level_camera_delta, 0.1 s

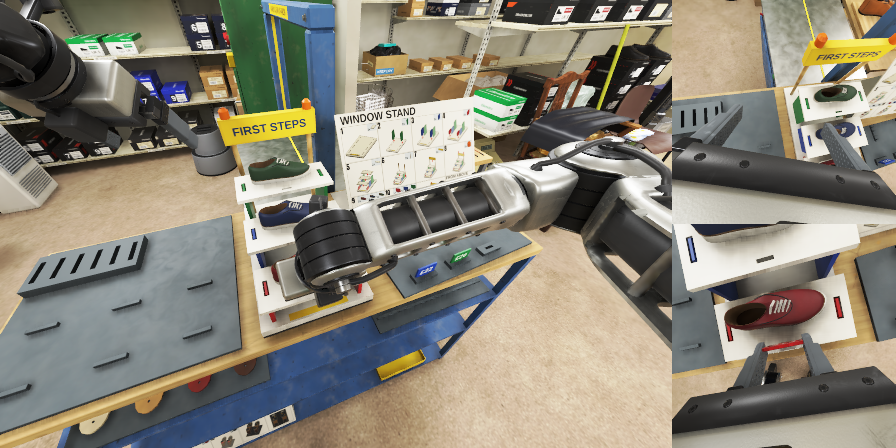R -35 365 231, -15 91 39, 94 0 35, 49. L -277 156 345, 1 79 62, 100 0 -1, 110. Base. Camera 1336, 0 69 72, 100 0 0

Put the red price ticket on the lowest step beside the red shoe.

R500497500500500500490 L500500500500500500500 B500500500
